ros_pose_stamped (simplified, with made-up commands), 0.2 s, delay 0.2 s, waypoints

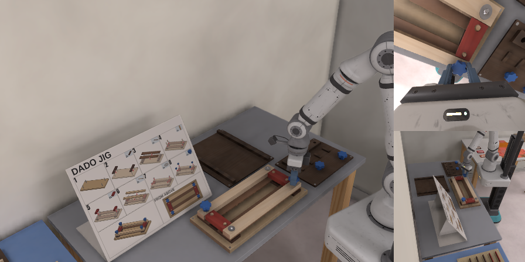R 351 170 927, 0 0 -100, 66 -75 0, 34. Base. Camera -525 1032 1922, 73 -40 -55, -50 -87 -4
pose: {position: {x: 0.3511, y: 0.1700, z: 0.9269}, orientation: {x: 0.936, y: 0.351, z: -0.001, w: 0.001}}
gripper: {position: 0.0341}
base: {forward: 0.0000, left: 0.0000, turn_left: 0.000}

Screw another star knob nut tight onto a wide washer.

pose: {position: {x: 0.3516, y: 0.1702, z: 0.9274}, orientation: {x: 0.834, y: 0.551, z: -0.001, w: 0.001}}
gripper: {position: 0.0441}
base: {forward: 0.0002, left: 0.0000, turn_left: 0.000}
